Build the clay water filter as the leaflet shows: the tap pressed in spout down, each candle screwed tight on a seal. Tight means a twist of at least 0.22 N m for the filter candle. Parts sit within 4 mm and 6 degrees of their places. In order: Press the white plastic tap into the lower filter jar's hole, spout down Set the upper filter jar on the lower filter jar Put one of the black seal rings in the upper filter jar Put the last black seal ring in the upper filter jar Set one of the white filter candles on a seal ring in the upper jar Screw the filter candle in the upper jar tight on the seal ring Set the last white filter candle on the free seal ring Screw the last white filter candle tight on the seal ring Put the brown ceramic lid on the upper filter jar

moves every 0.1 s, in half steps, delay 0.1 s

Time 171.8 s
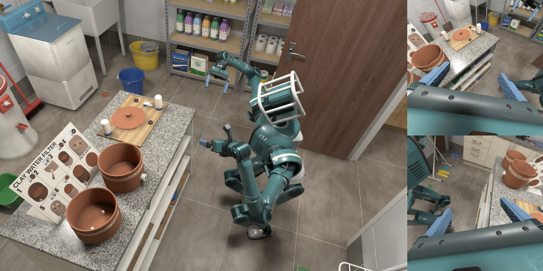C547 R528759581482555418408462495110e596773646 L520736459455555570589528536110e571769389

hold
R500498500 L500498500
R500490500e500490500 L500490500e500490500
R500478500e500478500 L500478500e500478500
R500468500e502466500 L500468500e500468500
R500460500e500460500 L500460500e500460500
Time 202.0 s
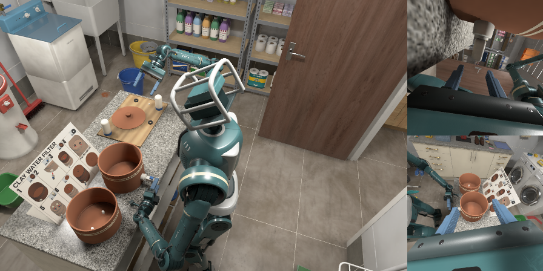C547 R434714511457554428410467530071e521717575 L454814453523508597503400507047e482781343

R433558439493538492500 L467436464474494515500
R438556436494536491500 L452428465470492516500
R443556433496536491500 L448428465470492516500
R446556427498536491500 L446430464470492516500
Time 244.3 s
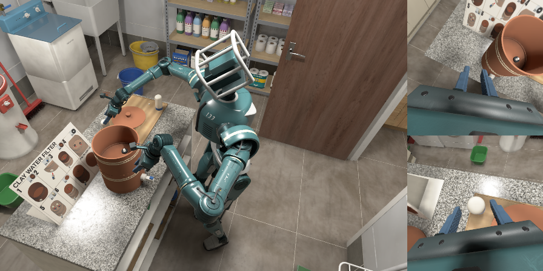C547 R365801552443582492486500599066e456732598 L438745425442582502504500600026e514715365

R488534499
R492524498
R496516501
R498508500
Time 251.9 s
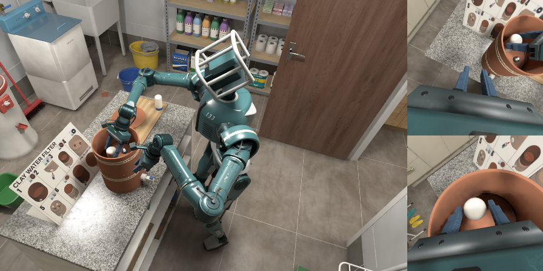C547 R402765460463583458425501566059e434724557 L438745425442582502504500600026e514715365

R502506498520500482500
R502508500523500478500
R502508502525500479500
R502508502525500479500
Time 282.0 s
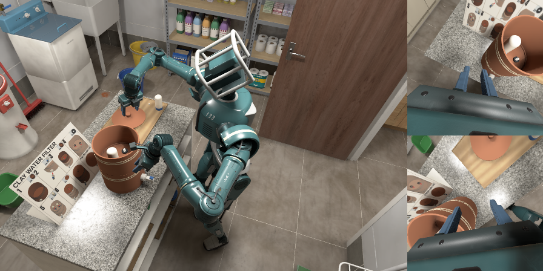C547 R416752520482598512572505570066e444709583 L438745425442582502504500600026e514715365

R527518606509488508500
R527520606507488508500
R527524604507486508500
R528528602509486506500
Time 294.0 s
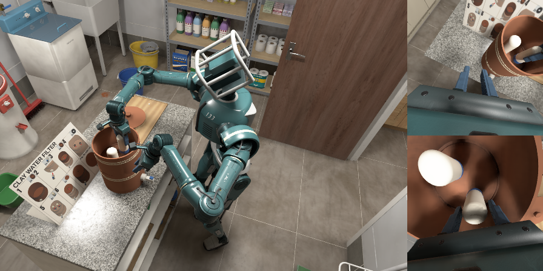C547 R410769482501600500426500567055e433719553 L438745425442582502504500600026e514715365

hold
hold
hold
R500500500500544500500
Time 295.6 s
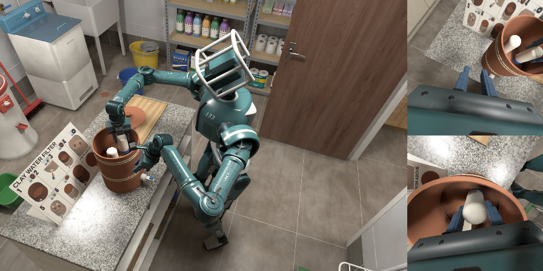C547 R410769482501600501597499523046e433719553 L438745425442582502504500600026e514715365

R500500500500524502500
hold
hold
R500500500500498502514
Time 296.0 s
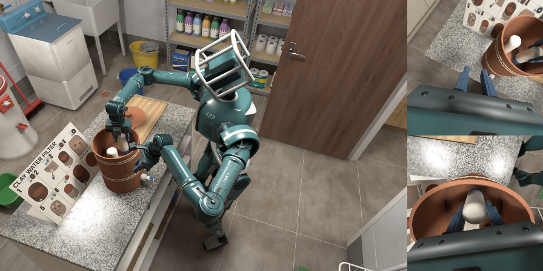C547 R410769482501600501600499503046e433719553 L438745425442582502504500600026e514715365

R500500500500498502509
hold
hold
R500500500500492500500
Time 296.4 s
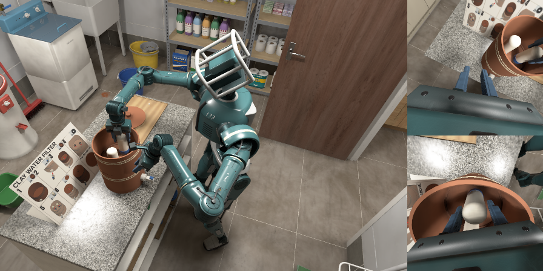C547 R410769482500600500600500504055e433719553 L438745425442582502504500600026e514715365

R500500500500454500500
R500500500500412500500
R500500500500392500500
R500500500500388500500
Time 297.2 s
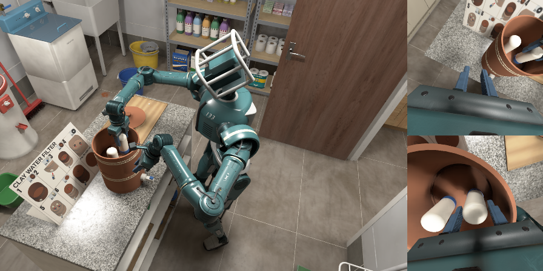C547 R410769482501600500526500597055e433719553 L438745425442582502504500600026e514715365

R500500500500388500500
R500500502500388500500
R500500502500388500500
R500500500500386500500
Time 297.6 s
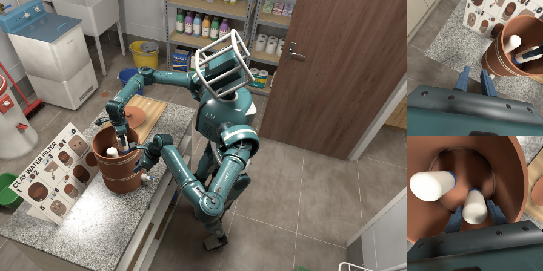C547 R410769482501600500446500584055e433719553 L438745425442582502504500600026e514715365

R500500500500386500500e502492500
R500500500500388500500
R500500500500388500500
R500500500500388500500
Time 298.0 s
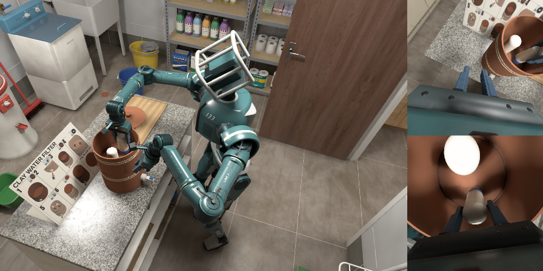C547 R410769482501600500401501517055e433718554 L438745425442582502504500600026e514715365

R500500500500388500500
R500500500500388500500
R500500500500388500500
R500500500500388500500
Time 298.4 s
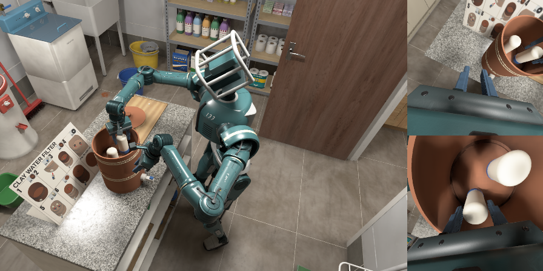C547 R410769482501600500421500438055e433719554 L438745425442582502504500600026e514715365

R500500500502388500500
R500500498502386500500
R500500498500386500500
R500500500500388500500
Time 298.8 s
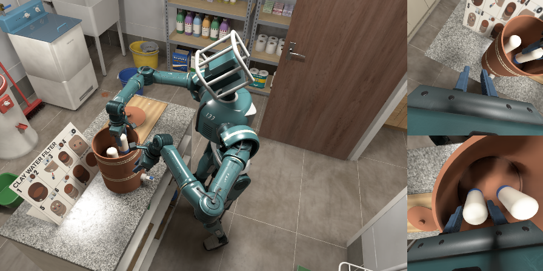C547 R410769482500600500493500400055e433719553 L438745425442582502504500600026e514715365

R500500502500388500500
R500500500500392500500
R500500500500410500500
R500500500502434500500
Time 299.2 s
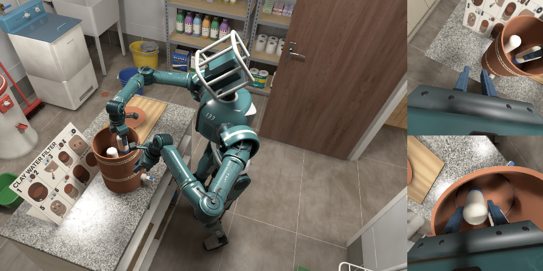C547 R410769482501600500567499426055e433719554 L438745425442582502504500600026e514715365

R500500500502464500500
hold
hold
R500500500500502500481
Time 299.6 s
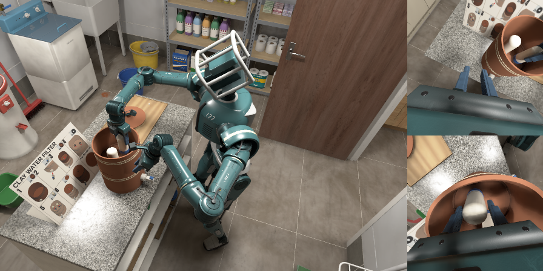C547 R410769482500600500582500443055e433719553 L438745425442582502504500600026e514715365

hold
hold
hold
R500500500500508500500
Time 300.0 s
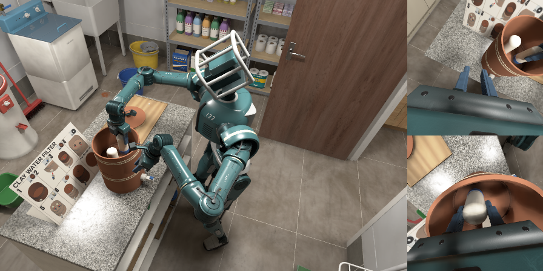C547 R410769482500600500582500442046e433719553 L438745425442582502504500600026e514715365

R500500500500544500500
R500500500498584500500e501494504
R500500500498604500500
R500500500498608500500
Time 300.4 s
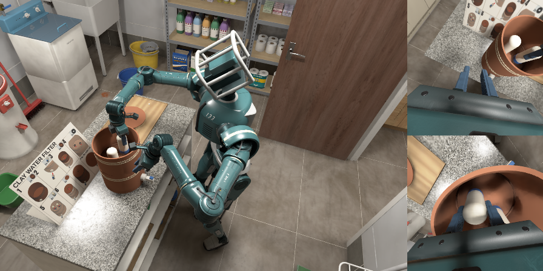C547 R410769482500600501551500414046e433719553 L438745425442582502504500600026e514715365

R500500500498608500500
R500500500498608500500
R500500500498610502500
R500500500498610502500
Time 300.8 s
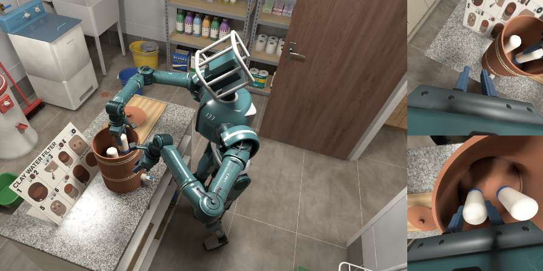C547 R410769482501600501474501403046e433719553 L438745425442582502504500600026e514715365

R500500500498608502500
R500500500498608502500
R500502500500608502500
R500500500500608502500
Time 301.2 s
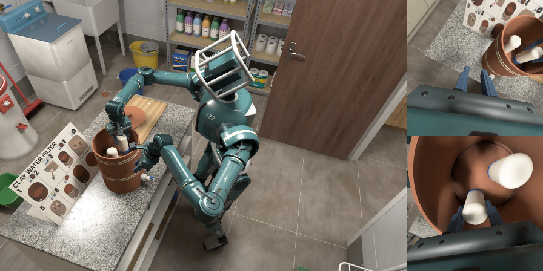C547 R410769482501600501412501452046e433719553 L438745425442582502504500600026e514715365

R500500502500608502500
R500500502500608502500e501496506
R500500502500608502500
R500500502500610502500
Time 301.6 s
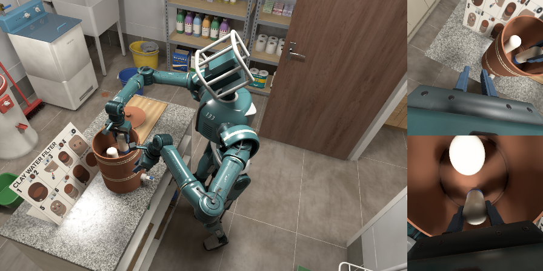C547 R410769482501600500404501529046e433719553 L438745425442582502504500600026e514715365

R500500500500610502500
R500500500500608502500
R502500500500608502500
R502500500502608502500e500494502 Le500500502
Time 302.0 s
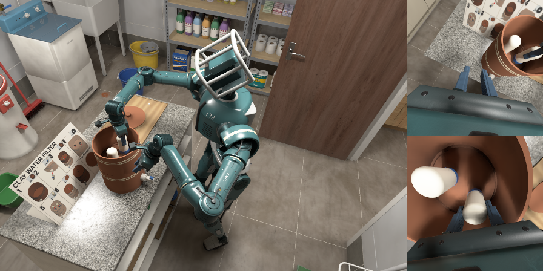C547 R410769482501600500455501589046e433719553 L438745425442582502504500600026e514715365

R502500500502608502500
R502500500502608500500
R502500500502608500500
R502500500500608500500
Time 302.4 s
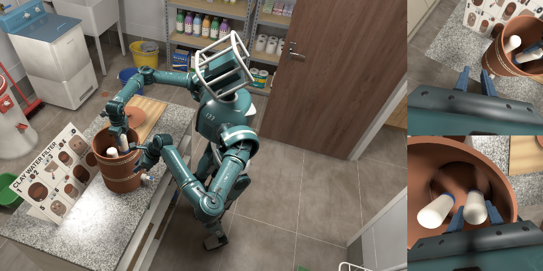C547 R410769482501600500533500595046e433719554 L438745425442582502504500600026e514715365

R502500500500608500500
R502502500500610500500
R502502500500610500500
R500500500500600500500
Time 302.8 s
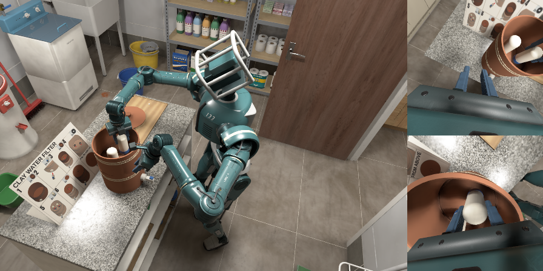C547 R410769482500600500591500542046e433719554 L438745425442582502504500600026e514715365

R500500500500564500500
hold
hold
hold
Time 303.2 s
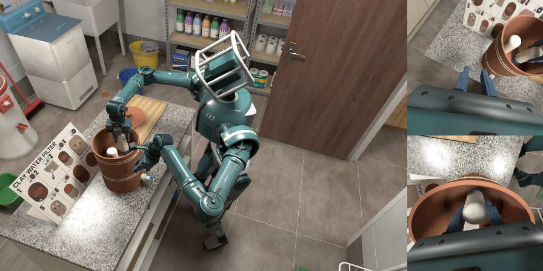C547 R410769482500600500600500505046e433719553 L438745425442582502504500600026e514715365

R500500500500500500514
R500500500500500500509
hold
hold
R500500500500476500500
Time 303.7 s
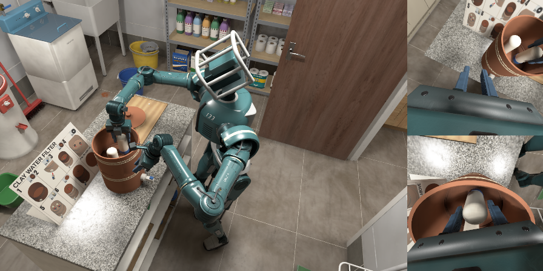C547 R410769482500600500600500505055e433719553 L438745425442582502504500600026e514715365

R500500500500430500500
R500500500500398500500
R500500500502390500500e500496500
R500500500502388500500
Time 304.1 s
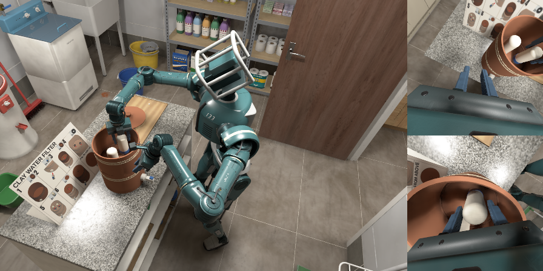C547 R410769482501600500589500546055e433719554 L438745425442582502504500600026e514715365

R500502500500388500500
R500502500500388500500
R500500500500388500500
R500498500500386500500
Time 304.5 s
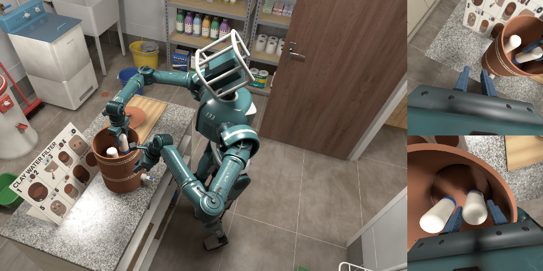C547 R410770482501600500526500597055e433719553 L438745425442582502504500600026e514714365

R500500500500386500500
R500500500500388500500
R500500500500388500500
R500500500500388500500
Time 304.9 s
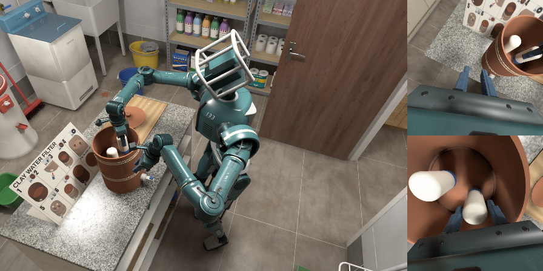C547 R410769482501600500445500584055e433719553 L438745425442582502504500600026e514714365

R500500500500388500500
R500500500500388500500
R500500500500388500500
R500500500500388500500
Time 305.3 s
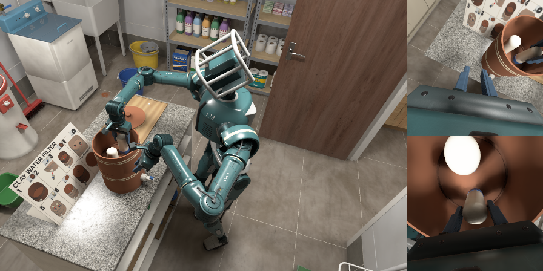C547 R410769482501600500401501516055e433719553 L438745425442582502504500600026e514714365

R500500500500388502500
R500500500500388502500
R500500500502388500500
R500500500502386500500
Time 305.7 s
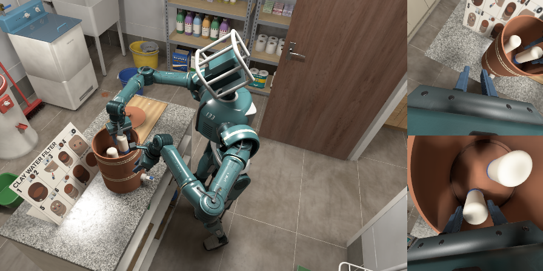C547 R410769482500600500422500438055e433720554 L438745425442582502504500600026e514714365

R500500500500386500500
R500500500500388500500
R500500500502388500500
R500500500502388500500
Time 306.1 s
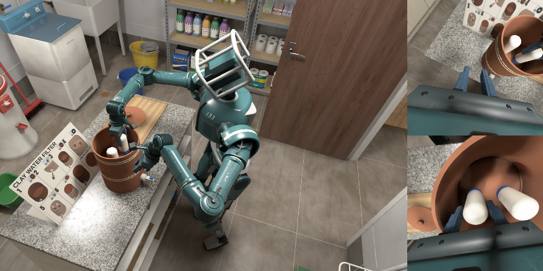C547 R410769482500600500494500400055e433720554 L438745425442582502504500600026e514714365

R500500500500388500500
R500500500500400500500
R500500500500422500500
R500500500502450500500
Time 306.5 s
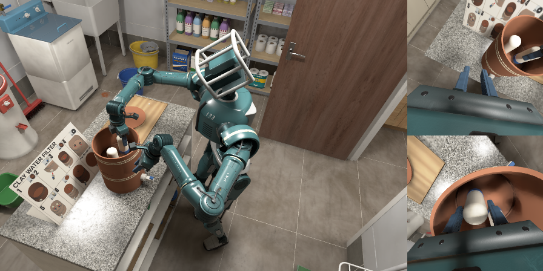C547 R410769482500600500567500426055e433720554 L438745425442582502504500600026e514714365

R500500500502478500500
hold
hold
R500500500500500500481
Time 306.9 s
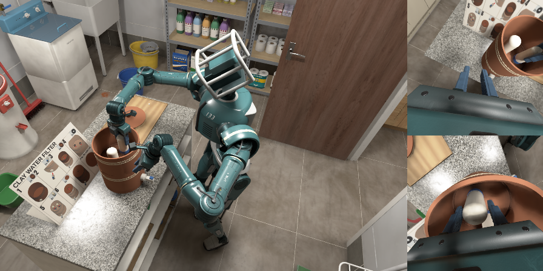C547 R410769482500600500582500443055e433720553 L438745425442582502504500600026e514714365

hold
hold
hold
hold
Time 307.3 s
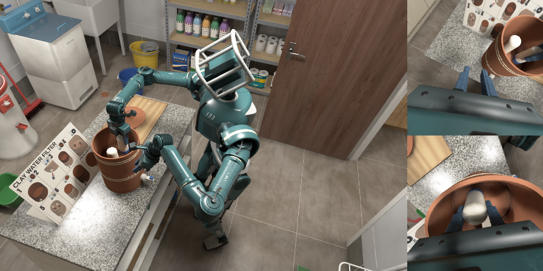C547 R410769482500600500582500443046e433720553 L438745425442582502504500600026e514714365

hold
R500500500498524500500
R500500500498568500500e500494500 Le500502500
R500500500498598500500
R500500500498608500500
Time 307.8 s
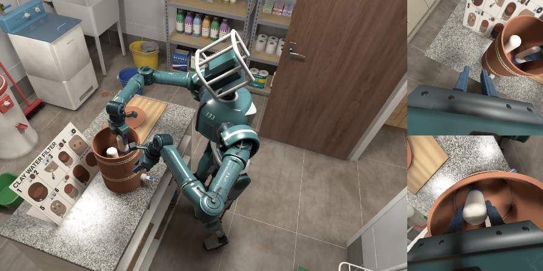C547 R410769482500600501567500426046e433719553 L438745425442582502504500600026e514714365

R500500500498608500500
R500500500498608500500
R500500500498608500500
R500500500498610502500
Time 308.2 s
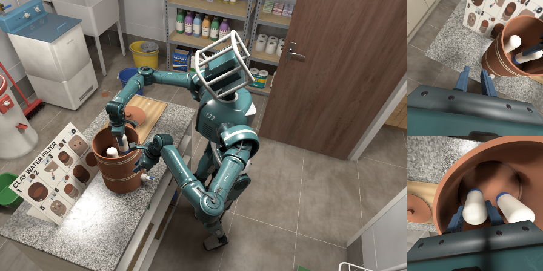C547 R410770482501600501495501400046e433719553 L438745425442582502504500600026e514714365

R500500500498610502500
R500500500498608502500
R500500502498608502500
R500500502498610502500e501496506
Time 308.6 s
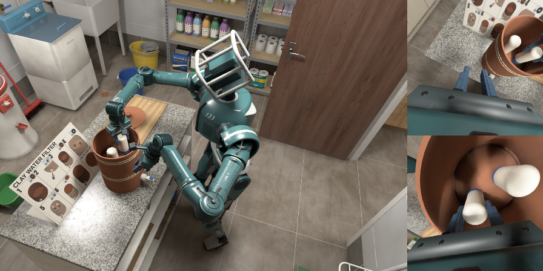C547 R410770482501600501424502435046e433719553 L438745425442582502504500600026e514714365

R500500502500610502500 Le498504502
R500500502500608502500
R500500502500608502500
R500500502500608502500
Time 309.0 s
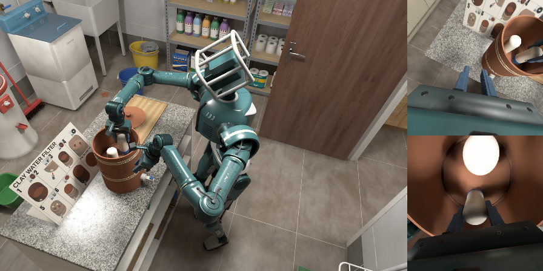C547 R410770482502600500400502510046e433719553 L438746425442582502504500600026e514715365

R500500502500608502500
R502500502502610502500
R502500502502610502500e500494500
R502500502502608502500
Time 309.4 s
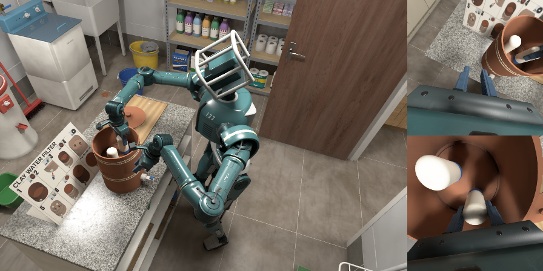C547 R410770482502600500438501579046e433720553 L438745425442582502504500600026e514715365

R502500500502608502500
R502500500502608502500
R502500500502608500500
R502500500502608500500
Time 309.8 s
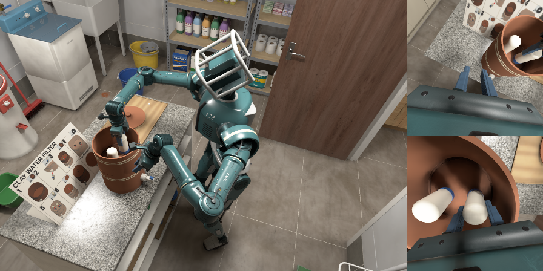C547 R410770482501600499514500599046e433719554 L438745425442582502504500600026e514715365

R502500500502608500500
R502500500502608500500e500492498 Le500500500
R502500500502608500500
R502500500500610500500
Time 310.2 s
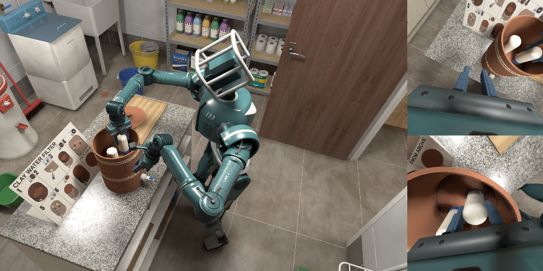C547 R410770482500600500581500559046e433719554 L438745425442582502504500600026e514715365

R502500500500586500500
R500500500500542500500
hold
hold
